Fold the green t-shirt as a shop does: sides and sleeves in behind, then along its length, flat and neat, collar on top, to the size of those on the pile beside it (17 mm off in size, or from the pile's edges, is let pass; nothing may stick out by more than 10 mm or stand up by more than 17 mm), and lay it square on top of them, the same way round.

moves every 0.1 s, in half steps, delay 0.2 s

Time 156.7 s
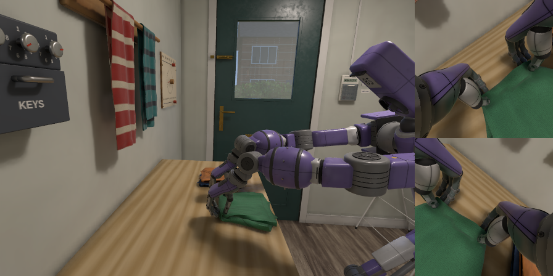C512 R516601458506600495400506496013t515533625i521560625m504560625r488561622e607551490 L514601425508599509597494478013t515467624i521440625m504439625r487439622e599546378

R494496501t500498500i500502500m500502500r500502500 L494494501
R494494501t500495500i500505500m500505500r500505500 L494494499t500505500i500495500m500495500r500495500
R494492501t500498500i500502500m500502500r500502500 L494494501t500502500i500498500m500498500r500497500
R496490499t500495500i500505500m500505500r500505500 L496490501t500504500i500495500m500496500r500495500
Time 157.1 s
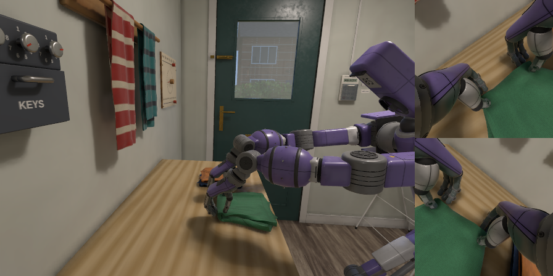C512 R515600458506600495400506496019t515530625i521564625m504564625r488564622e607550488 L513600425508599509597494478021t515471624i521435625m504435625r487435622e599546380

R496490501t500498500i500502500m500502500r500502500 L498488500i500498500r500498500
R498490500t500494500i500506500m500506500r500506500 L498488498t500506500i500495500m500495500r500495500
R500490500i500504500m500504500r500504500 L500490500
R502486500 L500488500500500502500
